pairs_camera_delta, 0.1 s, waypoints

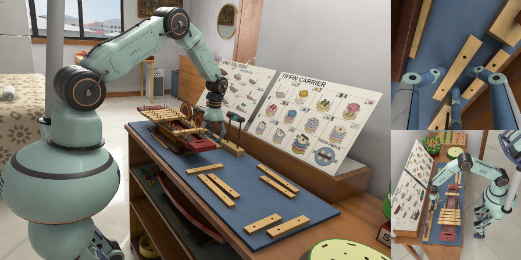R 75 37 1276, -7 94 34, 88 -11 47, 47, tips 0 -32 146, 27 16 147, -27 16 146. Base. Camera 501, 7 -94 -34

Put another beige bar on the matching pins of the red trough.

position x=+0 y=+5 z=+3 rotation rx=+0.1 ry=+0.1 rz=-0.1 grip=-1 index index_x=+0 index_y=+0 index_z=+0 middle middle_x=+0 middle_y=+0 middle_z=+0 | base forward=+0 left=+0 turn_left=+0.0
